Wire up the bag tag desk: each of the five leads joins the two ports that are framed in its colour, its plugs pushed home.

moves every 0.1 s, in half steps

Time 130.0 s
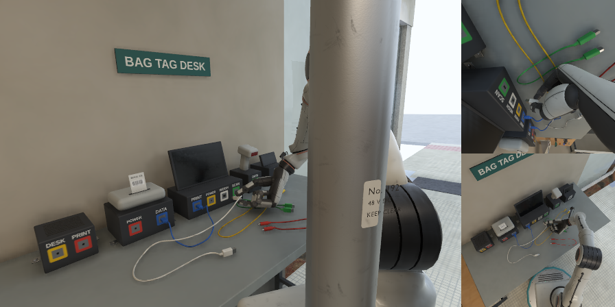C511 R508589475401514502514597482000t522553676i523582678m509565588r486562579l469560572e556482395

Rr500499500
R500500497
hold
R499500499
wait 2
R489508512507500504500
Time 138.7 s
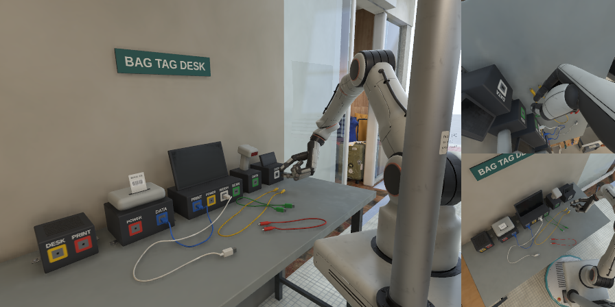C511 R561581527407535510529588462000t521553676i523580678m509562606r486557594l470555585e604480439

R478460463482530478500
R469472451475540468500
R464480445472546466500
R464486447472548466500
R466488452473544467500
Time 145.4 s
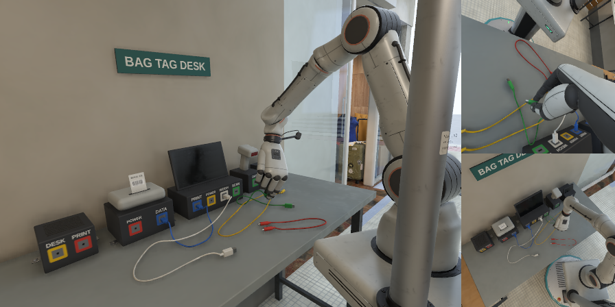C511 R534587476471590532509535407000t522554676i523578678m509564589r486561579l469560572e585462407

R496500510522450535500
R495500511522452535500
R496502513522452535500
R495502511524452536500
R493502513522452535500
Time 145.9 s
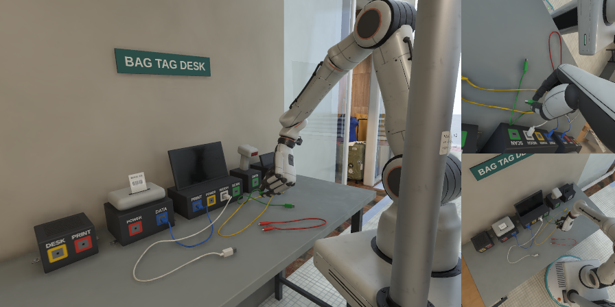C511 R530586479434570527529558424000t522554676i526578678m509564589r486561579l469560572e590460405

R492504514522452535500
R491504516524452536500t503523491i502476489
R489504517525450537500t502519493i501480491
R488504519525450537500t501512496i499486495m500500499r499501499l500500499
R486508520524450539500t501510497i499488496
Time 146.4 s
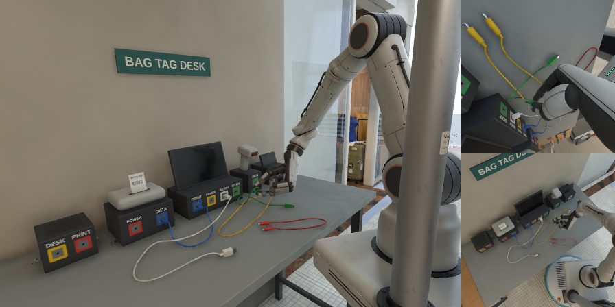C511 R525585482406534498532585458000t522554676i524578678m509564588r486561579l469560572e591465416

R481516526522456535500t502513496i502485495
R475524529518464528500t502512496i502486495m500500501l501500500
R479522522510480515500t502511497i502487496
R489514512504494504500t502513495i503485494l501500501
R494506503t502516495i503482493
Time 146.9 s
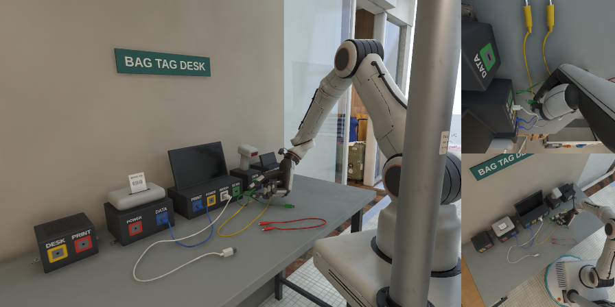C511 R520588487405516475522595477000t522553676i523578678m509564589r485562579l468560571e589475432

Rt501511496i502488495
Rt501511497
R500500500500502500500i502488496
R499502501
R489508512506502503500
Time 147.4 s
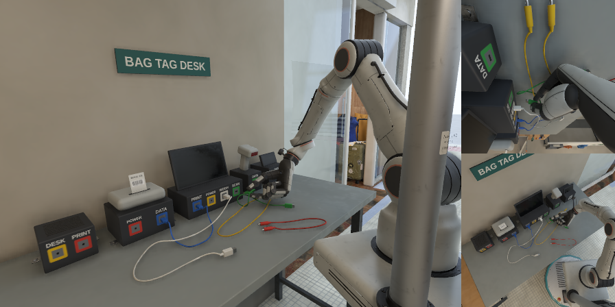C511 R520589487404516476522595477000t522553676i523578678m509564589r485562579l468560572e589475432

R475514523509502505500
R471512528509502505500
R475506526t500513496i502485495
R481502520t501516495i503483494
R486502515t501515495i503484494
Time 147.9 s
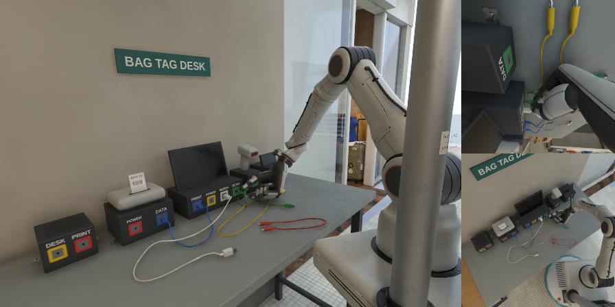C511 R513591494404514477518597482000t522553676i523578678m509564589r485562579l468560572e587478436

R492500509t501517495i503483494
R496498507t500512496i502487495
R496500504
R496500504i502486495
Rt501514496i502485495
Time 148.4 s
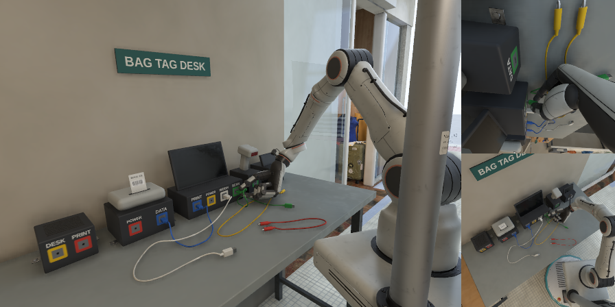C511 R512591496404514477518597482000t521553676i523578678m509564589r485562579l468560572e586479437

Rt502517495i503482494
Rt502519494i504479492
Rt502522492i504476490
Rt504528489i506469487
R492498506496502496500t504533486i507466484
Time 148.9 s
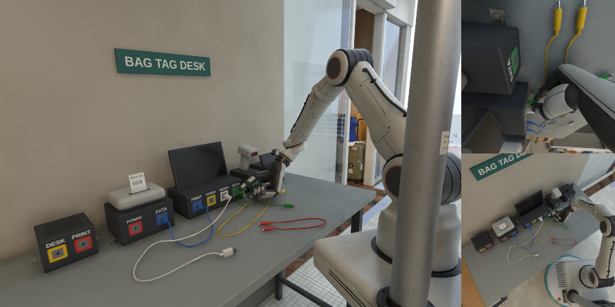C511 R512591496404514478518597482000t521554676i523578678m509564589r485562579l468560572e586479437

R488496510491504492500i507465484
R483494512490504490500
R481494515491506492500
hold
R485496510
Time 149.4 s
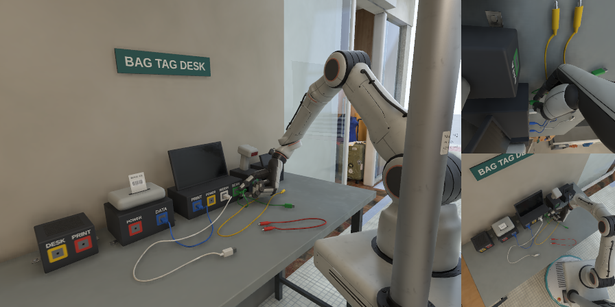C511 R511591497404520479525593474000t517558675i523580679m509564589r485562579l468560572e584480437

hold
hold
R485494510500502500500
R482492513
R481492512
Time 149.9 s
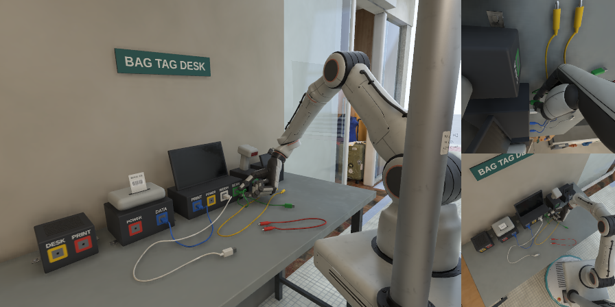C511 R510590498405521478526593473000t516559674i522581680m509564589r485562579l468560572e584481438

hold
Ri507461482
hold
R485492510500502503500
R483490512494504497500
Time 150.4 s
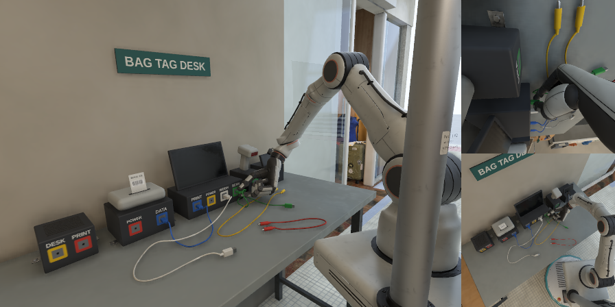C511 R510590498405521478527592471000t516560674i524581680m509564589r485562579l468560572e584481438

R482490513493506493500
R482490513496506496500
hold
hold
hold
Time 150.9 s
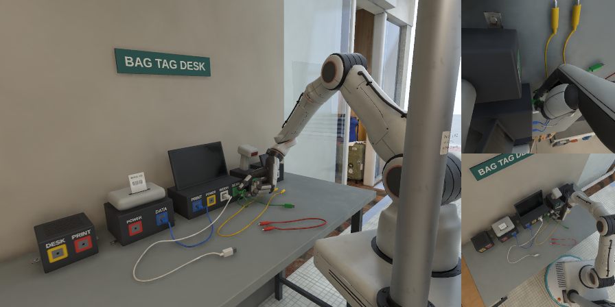C511 R509590499405524479530590467000t515562673i524583680m509564589r485562579l468560572e583482438

R489494506
R494498503
R499500499
R501502496t509526489
R501502496t508517493i504470487m500500503r500499502l501499502
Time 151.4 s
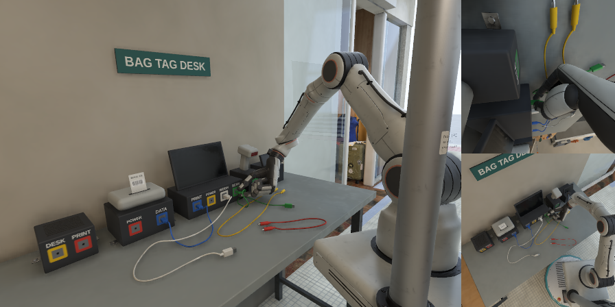C511 R510591498405523480529590468000t516560674i524581680m509564589r485562579l468560572e583481438

R503500497t506500500i500489495m500499506r501497508l502497507
R504500496t506489502i499503498m500496512r501495510l502495509
R508498494t506488503i499505499m500498512r500497510l501498509
R514498497t505489502i499506499r500499507l500499505
R520498499t501495501m500500503r500500503
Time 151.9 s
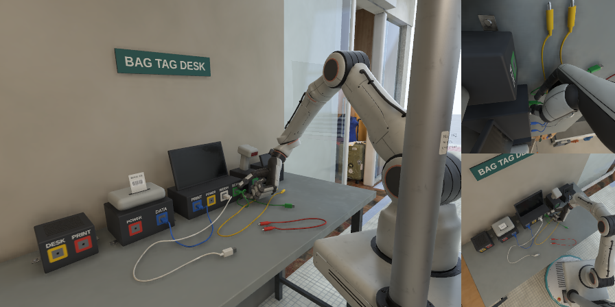C511 R512590498405523480528590468006t522546677i522586678m509562604r486557592l470555583e584480437

R518498501t500499500i499501500m500501502r500500502l500500502
R518494501499504499500t499501500
R533486503496510499500i500499501
R548478507491520497500t499503500
R554478510480536492500t500505500i501495500l501500500
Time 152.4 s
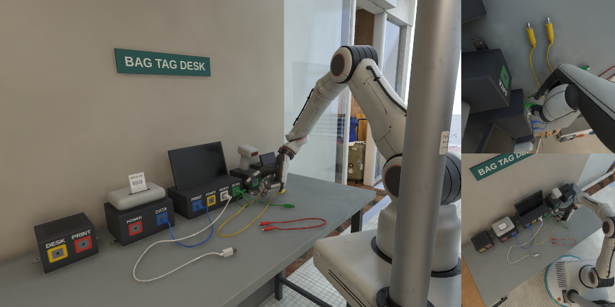C511 R521587500403524491526588460005t521548677i522586678m509562605r486557594l469555585e588478435

R550480511467548485500t500505500i501494500
R539484512460552484500t500504499i500495499
R534486513457554484500t501514495i502486495m500500497r500501497l500501497
R529490510456550486500t500503499i500497499m499500500r499500500l500500499
R526488513456550486500t500508498i501492498m500500498r500500498l500500498
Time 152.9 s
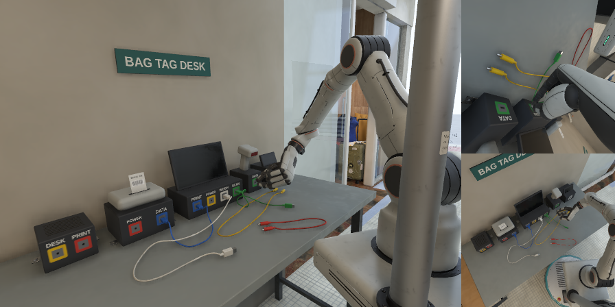C511 R531584505413542525507561421000t522557675i523576677m509562604r486557592l470556583e593473430

R525488515456552486500t500507498i501492498m500500495r500500496l501501496
R525488515457552487500t501507498i501493498m500500495l501501496
R523488516457552487500t500495502i499506502m500500503r500500503l500500503
R525486518456552489500m500500503r500500503l500498504
R523488519456552489500m500500503r500500503
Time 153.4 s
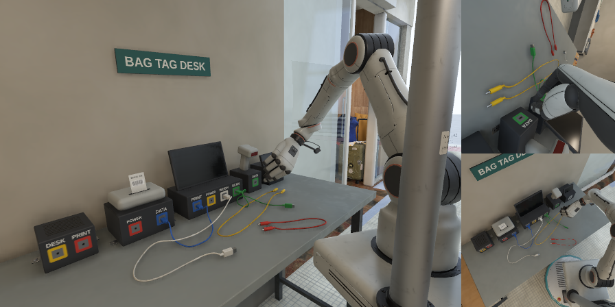C511 R538582510434564540473529408000t521554676i523579678m509562603r486557592l469556583e594472428

R525490520456550489500m500500502r500500502l501500501
R525488520454552490500
R525490520456552492500
R525490523454552493500m500500501
R525490523454552493500
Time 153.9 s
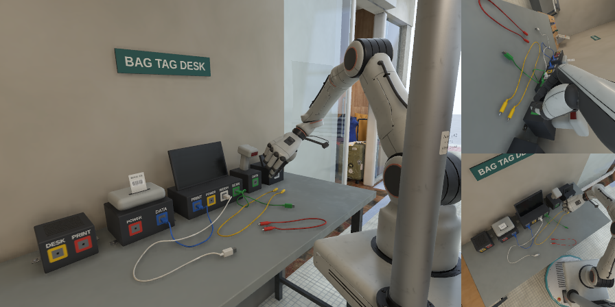C511 R547580516462587530429494429000t521553677i523580679m509562605r486557594l470556584e596474432

R526492525454552493500
R526492525454552493500
R528492526453552494500
R526492525455550496500
R526494525455550496500
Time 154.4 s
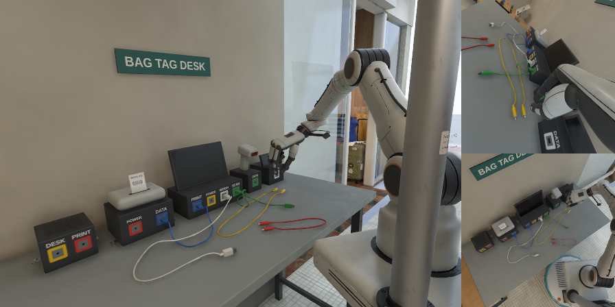C511 R554578521476597505406479472000t521553677i523580679m509562605r486557594l470556584e599479438

R528494526453552497500
R531494526455550499500
R532496524455550499500
R531496526452550499500
R529498525450548500500
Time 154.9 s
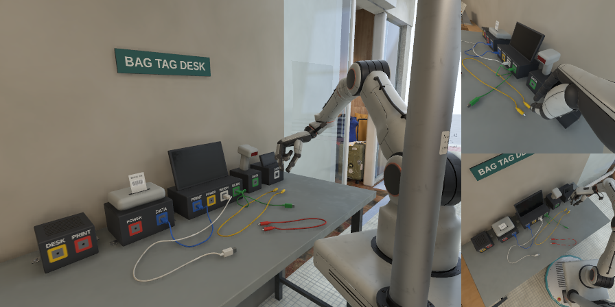C511 R563576527472591469407483533000t521553677i523580679m509562605r486557594l470556584e605487445

R530500523452548502500
R532504522452548502500
R526510516452544502500
R520520511456536503500
R509520503473520502500
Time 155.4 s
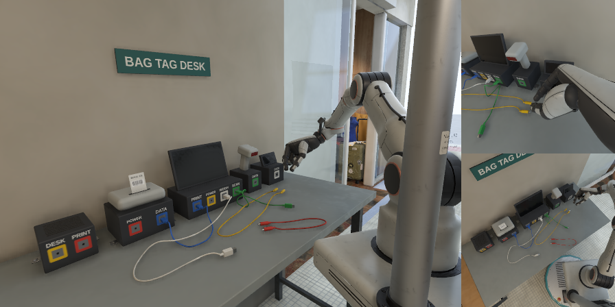C511 R569578531454571446427505569000t521553677i523580679m509562605r486557594l470556584e610494450

R501518496
R498508496499500499500
hold
hold
hold
R488512486t500495500i500505500
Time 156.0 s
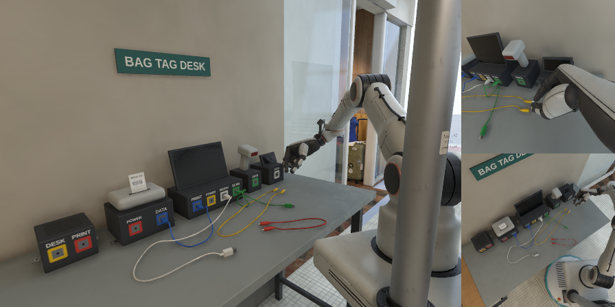C511 R569580530454570445428506569000t521553677i523580679m509562605r486557594l470556584e611496451

R476526472t500493500i499507500
R462544456
R456554448503500500500
R463556454
R479550472
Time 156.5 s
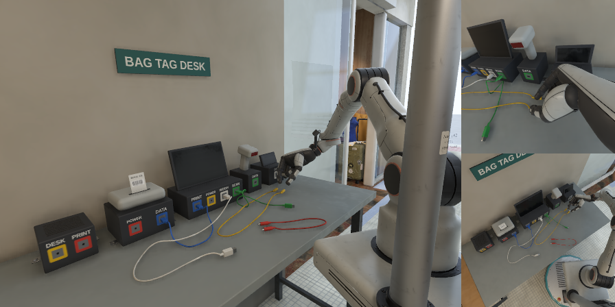C511 R560590521454570446428506569007t521546677i522587678m509562606r486557594l470556584e607491449

R493538490
R497528497
R501520499
R501512499
hold
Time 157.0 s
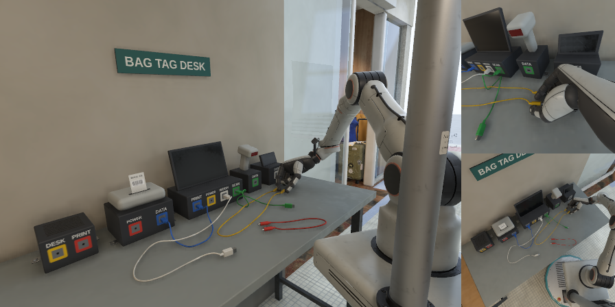C511 R558598519453570446428505569007t521546677i522586678m509562606r486557594l470556584e607494451

hold
Rt500504500i500497500
Rt500506500i500495500
Rt500506500i500494500
Rt500505500i501494500
Rt500505500i501494500
